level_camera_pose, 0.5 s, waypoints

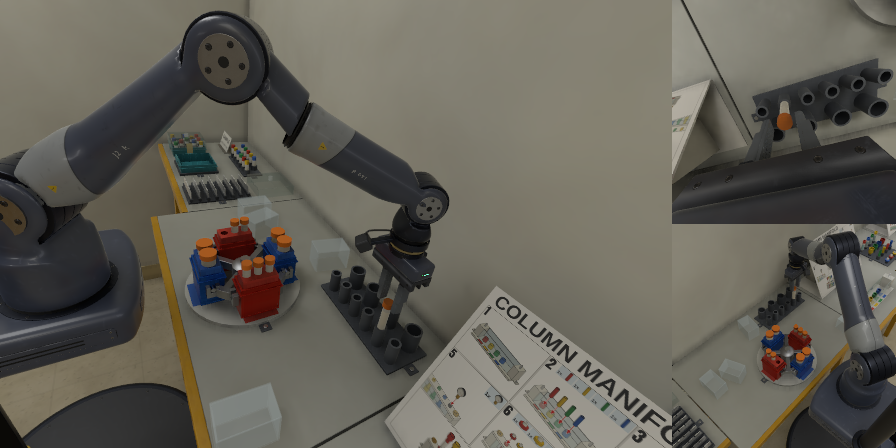R 171 430 477, 0 100 0, -51 0 86, 33. Base. Camera 1363, 7 50 86, 99 -15 0
R543607369500600500449500586033 B500500500

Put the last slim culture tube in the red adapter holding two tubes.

R543612369
